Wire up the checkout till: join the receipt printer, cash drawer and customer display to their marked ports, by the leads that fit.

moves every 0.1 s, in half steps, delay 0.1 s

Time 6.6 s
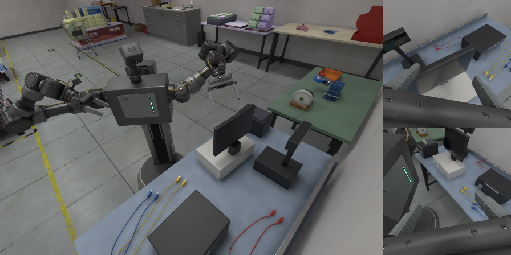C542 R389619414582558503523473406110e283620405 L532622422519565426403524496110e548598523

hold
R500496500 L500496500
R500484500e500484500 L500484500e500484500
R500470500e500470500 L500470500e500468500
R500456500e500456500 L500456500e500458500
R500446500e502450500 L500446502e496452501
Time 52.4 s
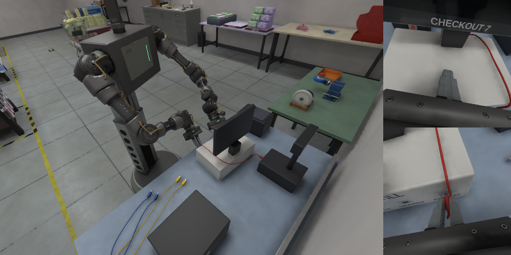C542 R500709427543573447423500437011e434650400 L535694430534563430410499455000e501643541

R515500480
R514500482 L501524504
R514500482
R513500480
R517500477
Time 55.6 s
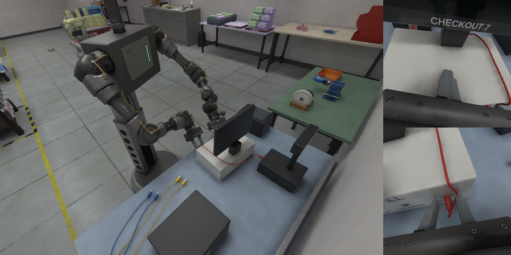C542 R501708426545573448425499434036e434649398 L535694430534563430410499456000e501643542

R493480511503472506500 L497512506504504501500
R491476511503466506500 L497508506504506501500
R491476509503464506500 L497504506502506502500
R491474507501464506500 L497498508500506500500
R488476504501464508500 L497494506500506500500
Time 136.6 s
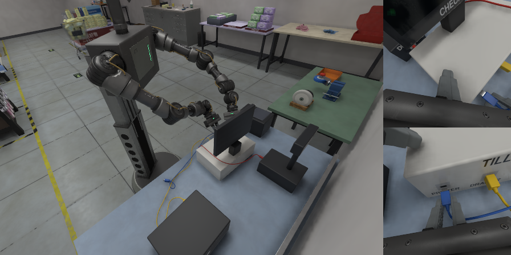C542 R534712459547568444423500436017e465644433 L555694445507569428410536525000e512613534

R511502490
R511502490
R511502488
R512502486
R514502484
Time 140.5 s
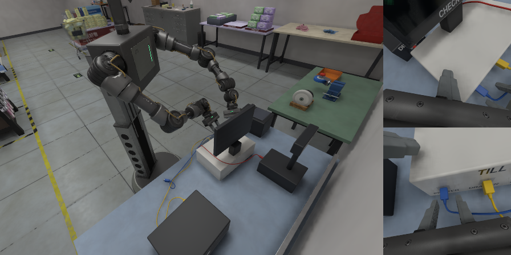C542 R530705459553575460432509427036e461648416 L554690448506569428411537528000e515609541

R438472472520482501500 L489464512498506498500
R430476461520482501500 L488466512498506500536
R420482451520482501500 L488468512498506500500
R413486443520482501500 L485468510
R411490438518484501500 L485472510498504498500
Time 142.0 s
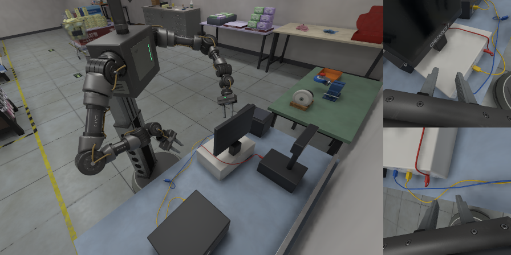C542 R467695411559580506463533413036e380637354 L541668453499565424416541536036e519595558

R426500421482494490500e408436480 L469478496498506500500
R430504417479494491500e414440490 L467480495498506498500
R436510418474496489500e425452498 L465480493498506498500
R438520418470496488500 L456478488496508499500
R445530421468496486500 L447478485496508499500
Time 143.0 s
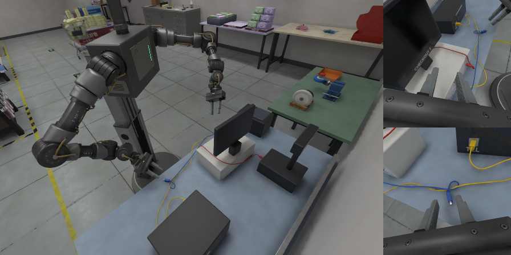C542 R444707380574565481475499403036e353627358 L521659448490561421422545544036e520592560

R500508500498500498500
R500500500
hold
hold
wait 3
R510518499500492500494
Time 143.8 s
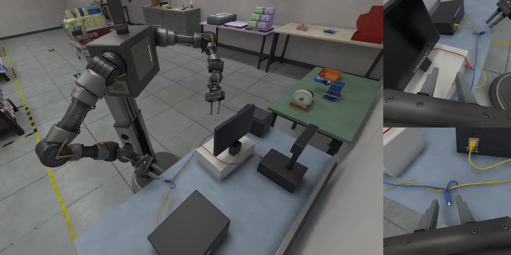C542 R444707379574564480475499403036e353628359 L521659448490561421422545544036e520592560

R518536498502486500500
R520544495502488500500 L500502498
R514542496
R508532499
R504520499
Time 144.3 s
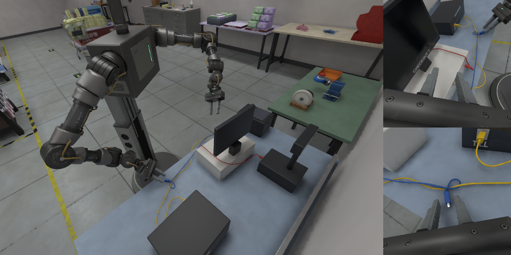C542 R448717379575564486482500402030e357632359 L521659447490561421422545544036e520592560

R502510500
R502506500
hold
hold
R498500500500500500470
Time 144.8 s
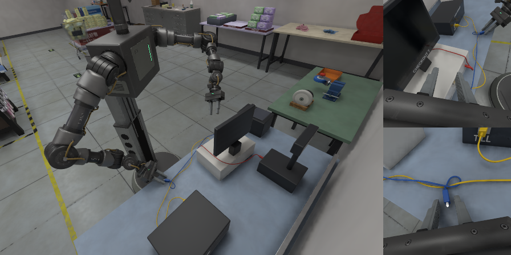C542 R449719379575564486482500402030e358633360 L521659448490561421422545544036e520592560

hold
hold
hold
R500498500500498502500 L498498500
R500484502506496503500 L490496497498502500500
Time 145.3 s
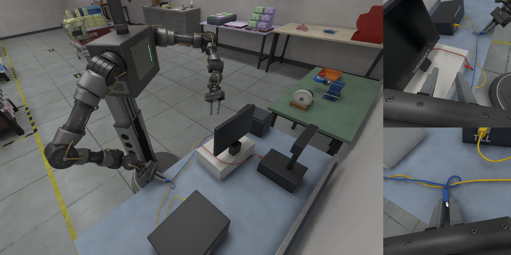C542 R448719379575564487482500402011e358633360 L521659448490561421422545544036e520592560

R501466506515492506500 L477492495498504498500
R504448512523488507500 L465490493498508498500
R508434517527486508500 L454486488496510499500
R514428528530484510500 L448486487496512501500
R520426540532484512500 L441488486494514501500
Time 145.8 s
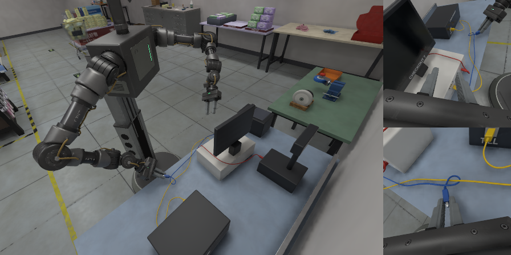C542 R449707382572570505491516402011e365615345 L512656446486559421425546548036e520592559

R528428555532486512500 L438490487494516499500
R536426568530486510500 L434492487494518499500
R543430575527484508500 L436492487494518501500
R545430577527482508500 L440494488492518501500
R545430575527482508500 L448498489494516501500
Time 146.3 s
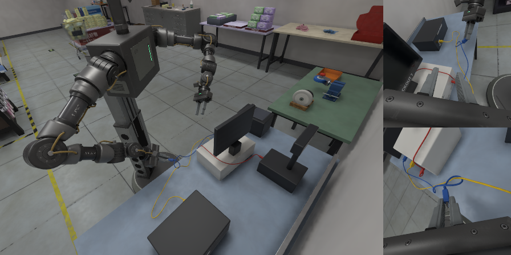C542 R458688398563571532501541409011e376606337 L496654442474555421433549556036e520595556

R542430573528482510500 L456500490496514501500e500504484
R540430571528480510500 L464500491496512501500e500502484
R538430567527478508500 L469500492496510501500e500502484
R535434564527478508500 L473500494496510501500e499508490
R533438560529478508500 L475500493496508501500e499508490
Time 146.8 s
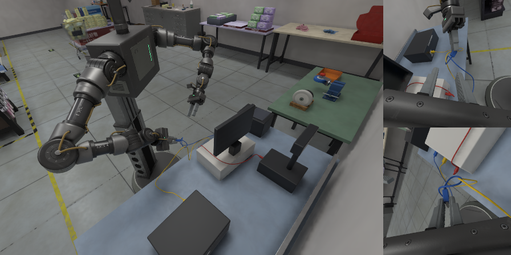C542 R468670416549565559511562422011e388611337 L486654439465552422440551561036e519596552

R525448551529478508500 L481502493496508501500
R518458542527478508500 L483504494498508500500
R512470529523480507500 L487502494498506500500
R507478519521484505500 L489502493498504500500
R501486510517488504500
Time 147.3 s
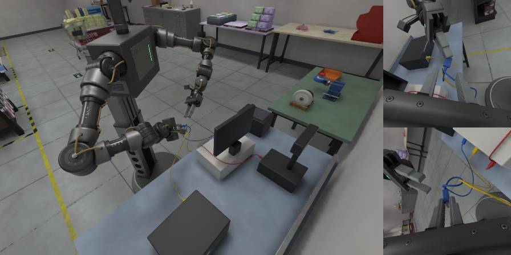C542 R473659427531551580519579442011e399617339 L481654438460550423444553563036e519598549

R499492506512490502500 L498500498500502500500
L498500498
hold
hold
hold
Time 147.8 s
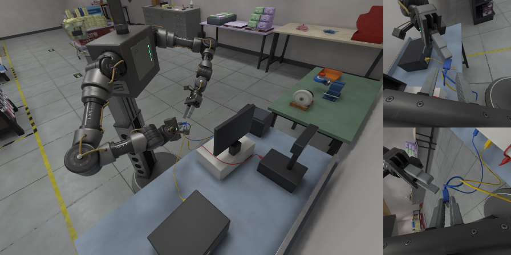C542 R473658428526546585521583449011e400618339 L481655437459549423444553564036e519598549

hold
R500504500 L500504500
R500516500e502514500 L500516500e500516502
R500530500e502530498 L500530500e500532502
R500544500e502544500 L500544500e500546502
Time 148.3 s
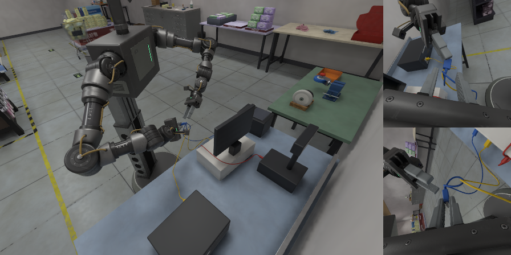C542 R473661428526546585521583449011e400621339 L480658437459549423444553564036e519601549

R500552500e500548502 L500552500e498550500
R500554500e500550502 L500554502e498550500
R500548500e500546502 L500548500e500548500
R500544500e500544500 L500542500e500544500
R500544500e500544500 L498544500e500544500
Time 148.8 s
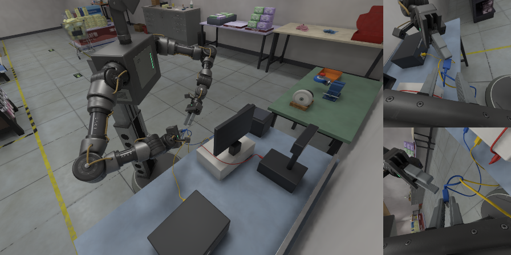C542 R473673428526546585521583449011e400634339 L481670437459549423444553564036e519614549

R500542500e500544500 L498544502e500544502
R498542502e500544500 L500544500e500544502
R498542502e500544500 L500542500e500542500
R500544500e500544500 L500542500e500542500
R500540500e502542500 L500540500e500540502
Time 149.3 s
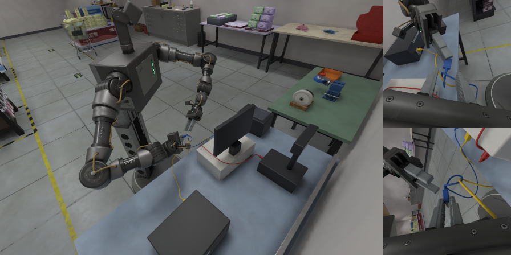C542 R473685428526546585521583449011e400645339 L481682437459549423444553564036e519625549

R500530500e502538498 L500530500e502536502
R500516500e502522498 L500516500e502520502
hold
hold
hold
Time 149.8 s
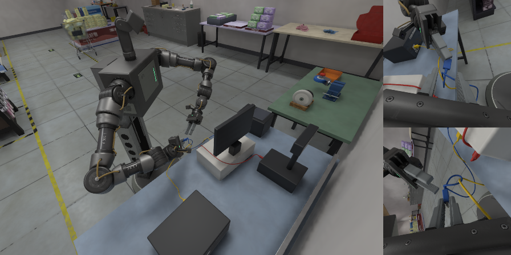C542 R473690427526546585521583449011e400650339 L481687437459549423444553564036e519630549

hold
hold
hold
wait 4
L492510487500500500494
L486518474
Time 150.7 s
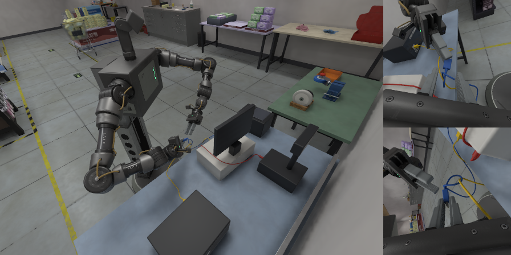C542 R473690428526546585521583449011e400650339 L481687437459549423444553564036e519631548

L483522468
L486520472
L487514478
L492510485
L495506493
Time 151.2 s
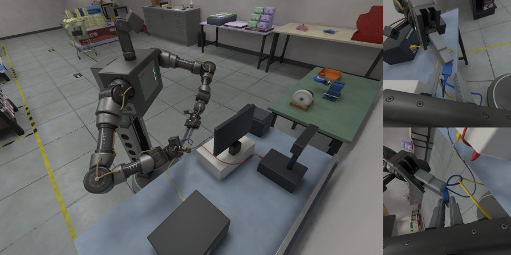C542 R473690428526546585521583449011e400650339 L477692429459549423444553564030e517635541

L497502496
L498500498
hold
L500500500498500500470
hold
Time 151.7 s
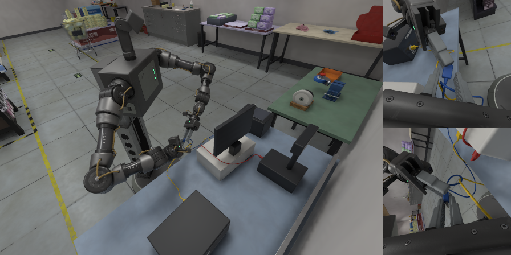C542 R473690428526546585521583449011e400650339 L476693429459549423444553564030e517636540

L500500500500500500500
hold
hold
hold
R500500500500500500525
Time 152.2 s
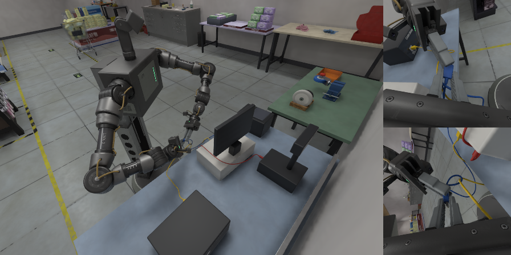C542 R473690428526546585521583449011e400650339 L476693429459549423444553564017e517636540

hold
hold
hold
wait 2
R500498498
R496490486
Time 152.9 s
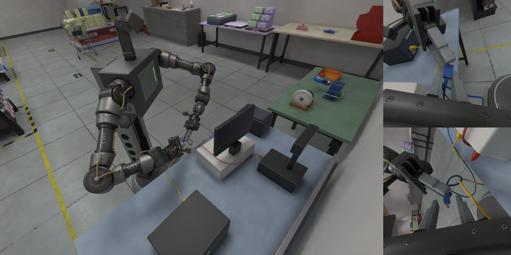C542 R473690427526546585521583449036e400650339 L476693429459549423444553564017e517636540

R492482471
R486476458
R487474453 L502500502500498500500
R498482472495502495500 L509498509500492502500
R516492500488506489500 L521498519501484506500
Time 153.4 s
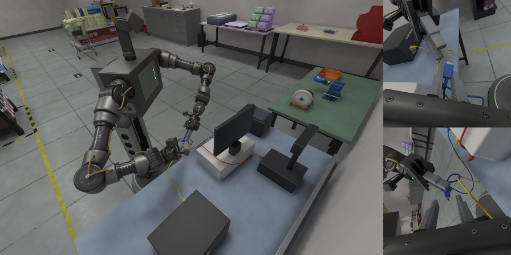C542 R471685418526546585521583448036e395640335 L477693429460549423443553563017e517636541

R542496524484508486500 L541502535503476508500
R562492540482508484500 L562504550504468512500
R573490548484508484500 L573508560504464512500
R580490551484508484464 L578510564504464512500
R582488553486506486500 L582510565504464512500
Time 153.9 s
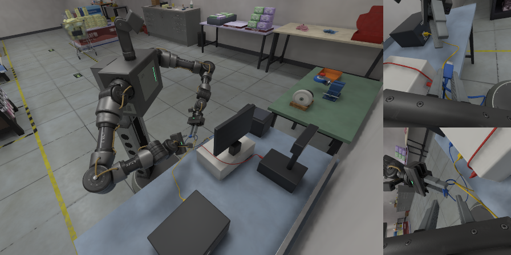C542 R484684426538553576527572436036e409652340 L490694440477549416425546548017e516639560

R582488553486506488500 L582510567504464514500e490498576
R584488555486506488500 L584512569504462514500e488496572
R587486557486506488500 L584512569504462512500
R587486557488506488500 L585512571506464511500
R587488557488506488500 L585512571506464511500
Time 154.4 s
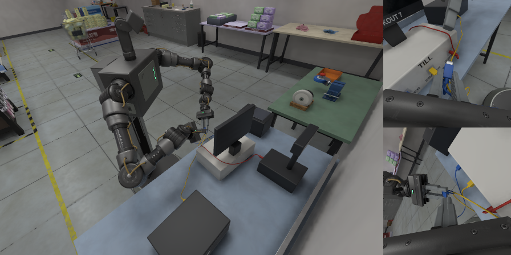C542 R507680441548556567531560426000e436661354 L512697458500550414409535521017e513638579

R589488558486508488500 L585512573504464512500
R591488560484508486500 L585514575504464512500
R591490560484506486500 L585512575504464512500
R591490560484506486500 L579512574506466511500
R582492553484506488500 L570510565504470512500e490486530
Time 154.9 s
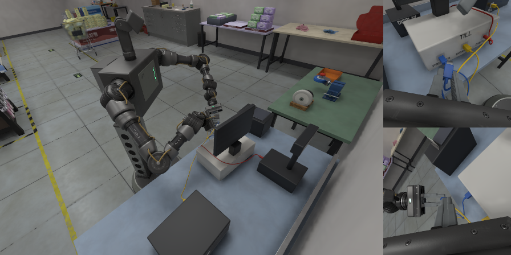C542 R531678457558558557533546418000e459661373 L535700478521555419403524491017e508637592

R573494544486506488500 L558508556503474510500e493484523
R557496534488506489500 L545506544503480508500
R542498526491504493500 L533504534503484506500
R524498515495502495500 L519502518
hold
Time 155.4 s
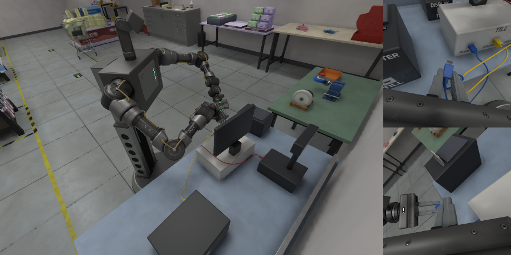C542 R546676467565559548533534412000e469659385 L547702490532559426405517473017e507634596

hold
hold
L500498500
hold
L500498502
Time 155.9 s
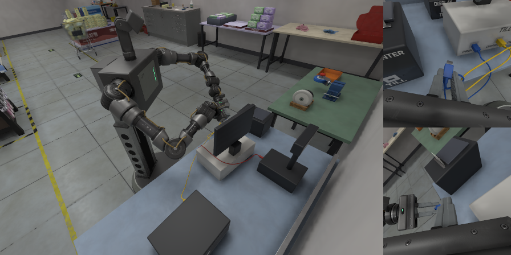C542 R547676467566558548534534412000e469660385 L547702490532559426405517473017e507634596

L500498500
hold
hold
hold
hold
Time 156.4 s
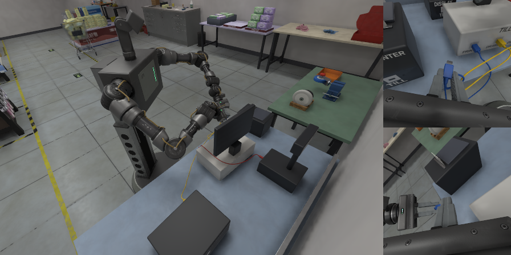C542 R547676467566558548534534412000e469660385 L548701490532559426405517473017e507634596

hold
hold
hold
R520498513495502497500 L514500516500492502500
R542498528491504493500 L529504532501486506500
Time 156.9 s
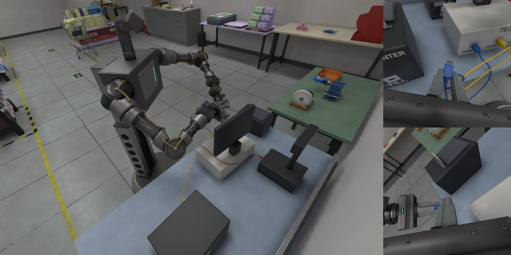C542 R547676467566558547533534412000e469659386 L548701490532559426405517472017e506634596

R565498543484504490500 L543506548503480510500
R578498552482506486500 L550510558504476512500
R584500555480508485500 L555512561504472512500
R582506551480508485500 L552516557504470514500
R573514546482506486500 L549520550504468514500
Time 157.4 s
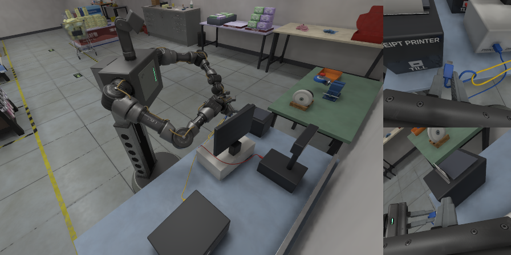C542 R566676479574557535531517407000e480653404 L560704503541564435412509454017e505632600

R560520538484504488500 L544524540504468514500
R542524526488504489500 L532526526504470512500
R524526515493504493500 L522524513503474510500
R511526507 L515520504503480508500
R505520503 L508516499503486508500
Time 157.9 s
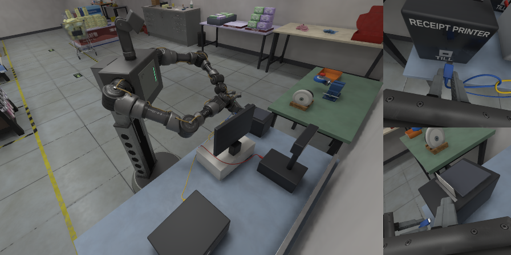C542 R578682487580554526529504404000e484650415 L569710511549570448426501432017e506634596

R502512502 L504510499501492504500
hold
hold
hold
hold
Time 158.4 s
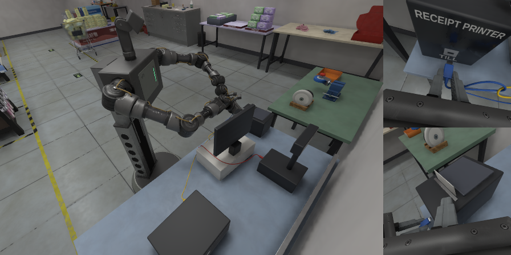C542 R578685487580554526529504404000e483651415 L570712511550572451430500429017e507635595

R500500498
R500500498
R500500498 L500502498
hold
hold
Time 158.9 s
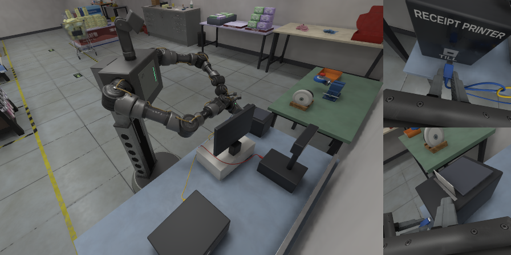C542 R578685487580554526529504404000e483651415 L570712511549572451430500429017e507635595

hold
hold
R500504500
R500510500
R498510500
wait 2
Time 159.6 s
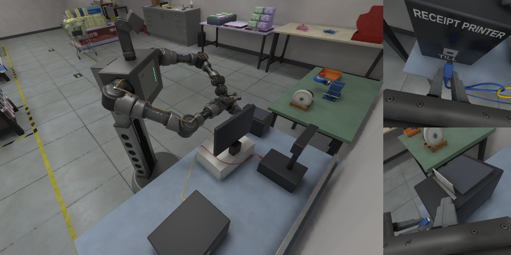C542 R578686487580554526529504404000e483651415 L570712511549572451430500429017e507635595

hold
R500502500 L502498500
R500506500 L508498497
R500510500 L509498495502500502500
R500514500 L509500495
R500518498 L509500495
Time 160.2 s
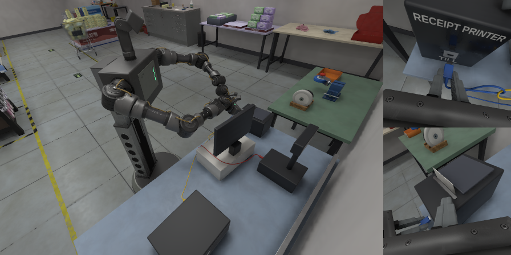C542 R578686487580553527529504404000e483652415 L571712510549572451430500429017e508635593

R500522498 L511502494
R500526498 L511502492
R502528498 L511502490
R501528496497500505500 L511502492
L511504492
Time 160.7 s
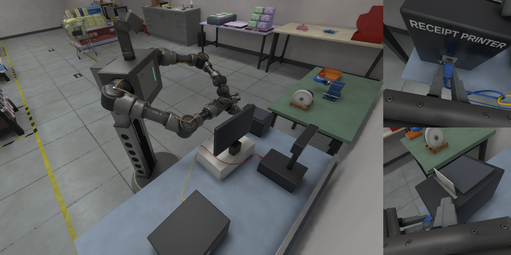C542 R578686487581552527529504404000e483652415 L573711508549572452430500429017e509635590

L511504492
L511502492
L515502490
L516502488
L516502486
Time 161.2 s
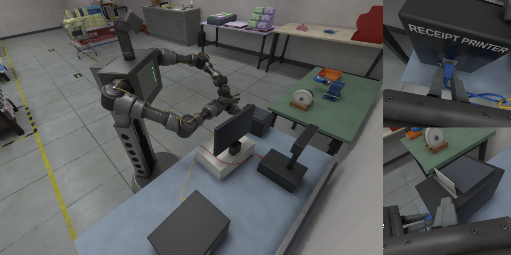C542 R578686487581551527529504404000e483652415 L574712507549573452430500429017e510635589

L518502483
L522502481
L523502479e509496481
L521502479
R505528493 L523502477
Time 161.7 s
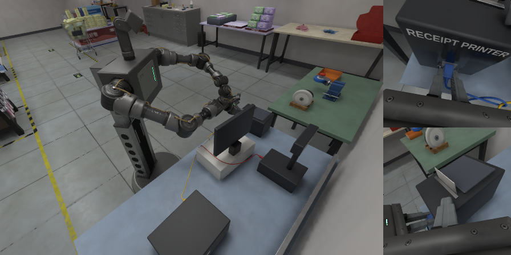C542 R577686488581552527529504404000e483652415 L575712506549573452430500429017e511634587

hold
L523502479
hold
hold
hold
